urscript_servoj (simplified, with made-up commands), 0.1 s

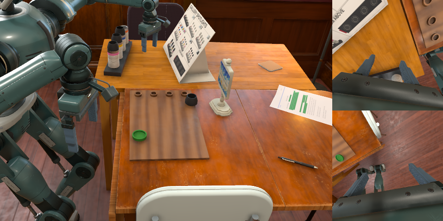R joints 109 67 -82 106 -75 111 -137, 399 -330 319, 1 0 -100, 0 -100 0, 110. L joints 70 93 -71 99 90 -89 -19, 355 530 154, 0 1 -100, -43 -90 -1, 67. Torso joints 338. Base. Camera 693 -911 838, -13 80 -58, 98 20 5
right: servoj([1.9048, 1.1637, -1.4388, 1.8576, -1.3130, 1.9412, -2.3906])
right: rq_move(0)
left: servoj([1.2248, 1.6232, -1.2439, 1.7254, 1.5774, -1.5493, -0.3375])
left: rq_move(99)
set_torso([0.338])
set_base([0.000, 0.000, 0.0000])

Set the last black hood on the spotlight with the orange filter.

left: servoj([1.2158, 1.4668, -1.2310, 1.6841, 1.5304, -1.5595, -0.1877])
set_base([0.000, 0.000, 0.0001])
